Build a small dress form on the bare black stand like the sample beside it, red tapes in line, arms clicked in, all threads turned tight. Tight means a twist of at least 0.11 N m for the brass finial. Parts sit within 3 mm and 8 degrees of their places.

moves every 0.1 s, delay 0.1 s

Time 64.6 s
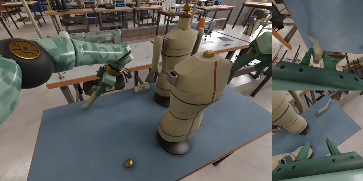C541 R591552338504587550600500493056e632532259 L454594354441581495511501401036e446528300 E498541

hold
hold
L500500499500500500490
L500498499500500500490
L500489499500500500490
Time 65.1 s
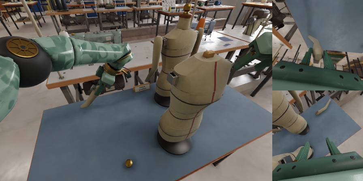C541 R591552338504587550600500493056e632532259 L454594353441580494511501401036e446528300 E498541

L500478500
L500468500
L500465499
L500469499
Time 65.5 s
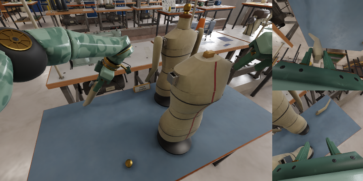C541 R591552338504587550600500493056e632532259 L454584354441580494511501401035e446520299 E498541

L500478499e498493498
L500488499e498498500
hold
hold
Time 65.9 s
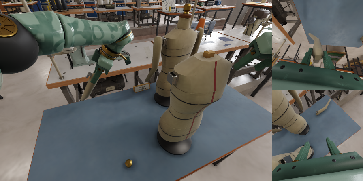C541 R591552338504587550600500493056e632532259 L454577353441580494511501401035e446518298 E498541

hold
hold
B499496504
L500499500 B498490511
R501500499 B497482519
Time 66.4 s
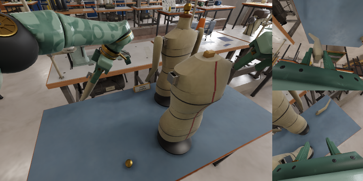C541 R591551338504587550600500493056e632532260 L454577353441580494511501401035e446518297 E498541

B496475527
B495469534
B494463541
L500499499 B493457547
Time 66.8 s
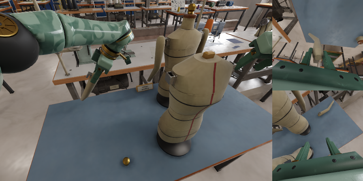C541 R591551338504587550600500493056e633532261 L454577354441580494511501401035e447518297 E498541

B493453551
B493451554
B492448557
B492447558
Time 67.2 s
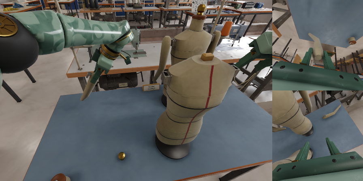C541 R591552338504587550600500493056e633532262 L454577354441580494511501401035e447518296 E498541

B492446558
B493448555
B493451553
B493455550
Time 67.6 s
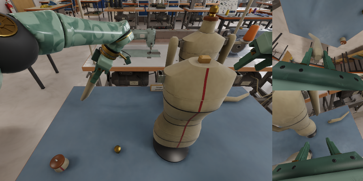C541 R591552338504587550600500493056e633532261 L454576354441580494511501401035e446518297 E498541

B493459545
B494464539
B495470532
B496476525
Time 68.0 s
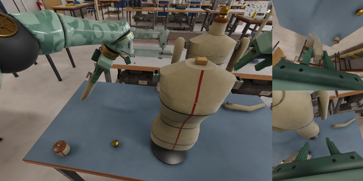C541 R591552338504587550600500493056e632532261 L454576354441580494511501401035e446518297 E498541

B498484517
B499492509
hold
hold
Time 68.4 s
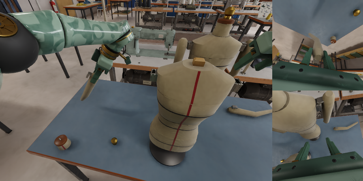C541 R591552338504587550600500493056e631532259 L454577353441580494511501401035e446518298 E498541

hold
hold
R497497498500499500500 L503497496502496500500
R494494496500498500500 L505494492504491500500
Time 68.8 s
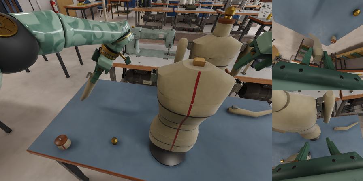C541 R591552338504587550600500493056e631532259 L454576353441580494511501401035e446518298 E498541

R491492494500497500500 L508492488506487500500
R489491493500497500494 L510491486507484500500
R488490493501497500500 L511490486508483500500
R488489493501497500495 L511490486508482500500
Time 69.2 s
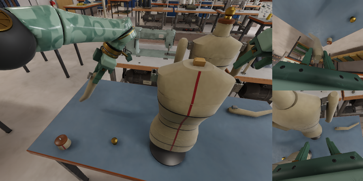C541 R587548336502587550600500497050e631530260 L458573349443581490531510406035e446515297 E498541

R488489492500497500500 L510490486508483500500
R488490492500496500496 L511490486508483499500
R488491493500496500500 L511491487508483499500
R488490493500497500496 L511491487508482499500
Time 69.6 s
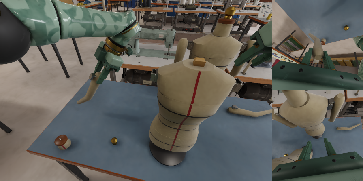C541 R582544333499586550600500502042e630528261 L462569343446583486554521419035e446512296 E498541

R488490493500497500500 L511490487508482499500
R488490493500496500495 L511490487508483499500
R487490492500496500500 L511490488508483499500
R488490492500496500496 L511491489508483498500
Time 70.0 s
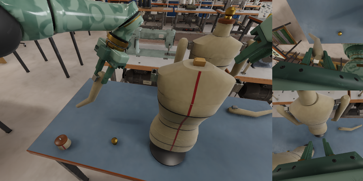C541 R577540330496586551600500507033e629526263 L467566338451586483573529438035e444509295 E498541

R488490493500497500500 L511491489508482498500
R487490493500497500496 L511490488508482498500
R487490493501496501500 L511490488507483498500
R487490492501496501496 L511490489507483498500
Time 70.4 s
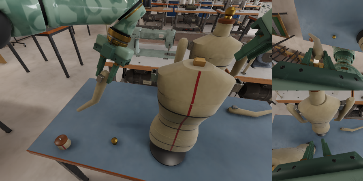C541 R571536327494586550599500512025e627524265 L472562333458589482587533463035e441508294 E498541

R488491492500496500500 L512491490507483498500e492502500
R487491492500496500495 L511491490508482498500
R487490493500496500500 L510491491508482498500
R487490493500497500496 L511490491507483497500
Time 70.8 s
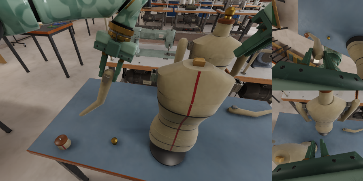C541 R566532324490586551598500518016e626521267 L477558329466592483594533491035e438508294 E498541

R487491493500497500500 L512490491507483497500
R487491492500496500497 L511491491507482498500
R487491492500496500500 L511491491507482498500
R487491492500496500500 L511491492507483497500
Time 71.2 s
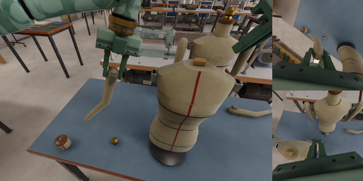C541 R561528321488586550597500523008e623518269 L482554326473595485594529519035e436509294 E498541

R486491493500496500500 L511490493507482497500
R486491493501496500491 L511490493507482497500
R487491493501496500500 L511491493506483497500
R487492492500496500500 L511491493506483497500
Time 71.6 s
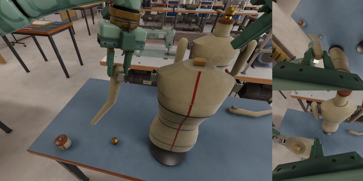C541 R555525318485585550596500529000e621516271 L487550323481598490587521545035e434510295 E498541

R486492492500496501500 L511490493506482497500
R486492493500496501500 L511490494506482497500
R486493493500496500500 L511490494506482497500
R486493493500496500500 L511491495506482497500
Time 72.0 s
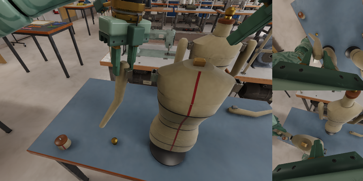C541 R549521315482585549594500534000e617513273 L492546321488599495572513568035e434511295 E498541

R486493492501496500500 L511491495506482497500
R486494492501496500500 L511491495506482497500
R485496493500496500500 L512491495505482496500e503495498
R485497494500496500500 L512491496505482496500e503493497
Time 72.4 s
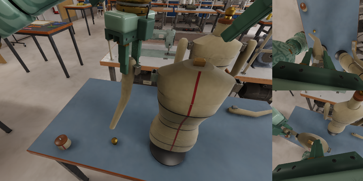C541 R543519312479585549592500540000e614510276 L497543319493600501552503585035e436510295 E498541

R485499494500496500500 L512492496505483497500
R486502495500496501500 L512493496504484497500
R489508497500497501500 L512497496503487498500
R492511499500498500500 L510499498502491499500
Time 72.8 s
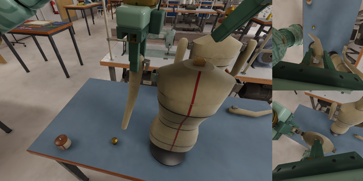C541 R537519310476585547589500545000e611510279 L502540318497600506529495595035e439510295 E498541

R495508500 L506500498501496499500
hold
L499499499
L499499499500500500500
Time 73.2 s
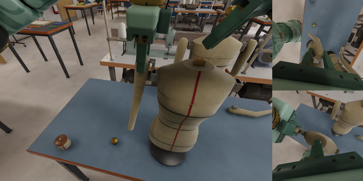C541 R535522310476585547589500546000e611511280 L504540317497600507524493597035e440510295 E498541

hold
hold
R501500499
hold
hold
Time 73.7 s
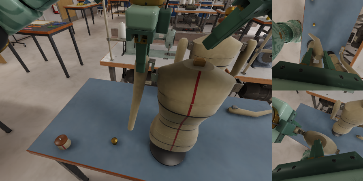C541 R535522310476585547589500546000e611511279 L504540317497600507524493597035e439510295 E498541

hold
R498505503 L502502500499500498500
R496511506501500501500 L504504500499499495500
R496515506 L503507500499500495500
R497513504 L502508500499500497500
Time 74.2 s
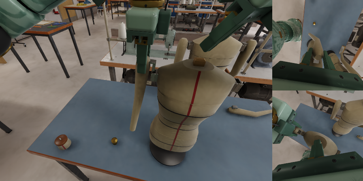C541 R534525312475585547589500546000e611514281 L505541317502600506523493597035e438514297 E498541

R499510501500501500500 L501508499
R500507500 L500509499
L500506500
hold
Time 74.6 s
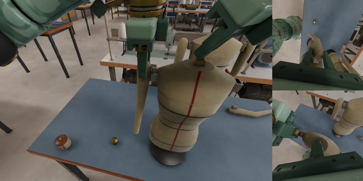C541 R534528313475584548589500545000e612515281 L505545317503600506523494597035e438517298 E498541

hold
hold
L500504500
L500508500500500499500
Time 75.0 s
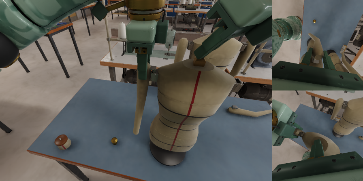C541 R534528313475584548589500545000e612515281 L505546317503600506523494597035e438517298 E498541

L500509500
L500510500
L501510500
L501508500
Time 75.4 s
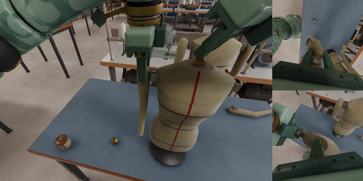C541 R534528313475584549589500545000e612515282 L505548318505600506523493597035e437519299 E498541

L501504500
L501500500
L500497500
L500494500
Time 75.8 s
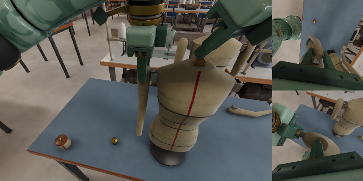C541 R534528313475584549589500545000e612515281 L505547317503600506523493597035e437518298 E498541

L500493500
hold
hold
hold
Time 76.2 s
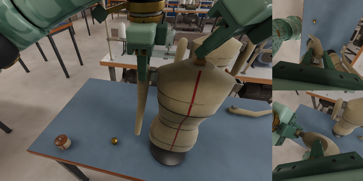C541 R534528313475584549589500545000e612515281 L505546317503600506523494597035e437517298 E498541

R499506500 L500497500500500499519
hold
hold
hold
R500503500 L500499500
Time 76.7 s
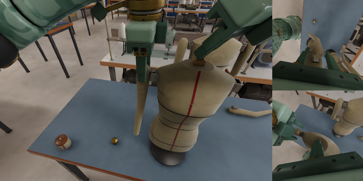C541 R534528313475584549589500545000e612515281 L505545317504600506523493597054e437517298 E498541

R500497499 L500490499
R501490497 L499480498
R502483495 L499472497
R502481494500500500538 L498469496
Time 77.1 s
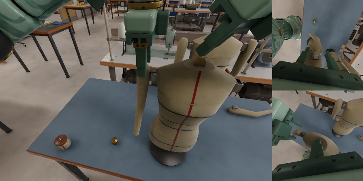C541 R534525312476584548589500545000e611513280 L505538317504600506523493597054e438511296 E498541

R501487497 L494468495500501500500
R500495499500500500540 L490470493500502500500
R500500500500500500513 L489476494500502500500
R500500499 L490482494500502500500
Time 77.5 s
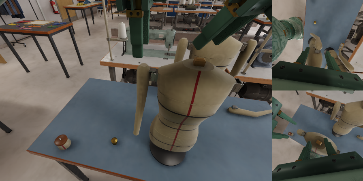C541 R535522311476584548589500545047e611511280 L502526315504600506525493597054e437502291 E498541

L494491497
L498497499
hold
hold
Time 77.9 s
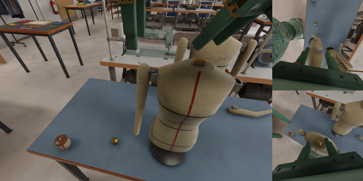C541 R535522311476584548589501545047e611511280 L500524314504600506526493596054e436501290 E498541

B500499500
B499496501
B498489501
B498482501
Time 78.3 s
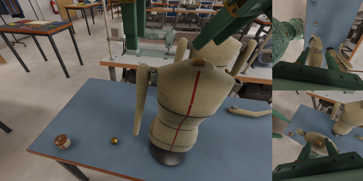C541 R535522311476585548589500545047e611511280 L500524314504600506526493596054e437501290 E498541

B497474501
B495467502
B494461503
L501499498 B494456502
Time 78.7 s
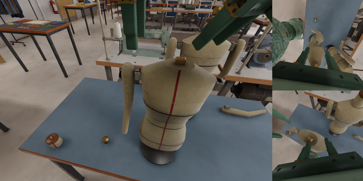C541 R535522311476585548589500545047e611511280 L500524314504600506526493596054e436501290 E498541

B493451502
B492448503
B492447503
B492444503
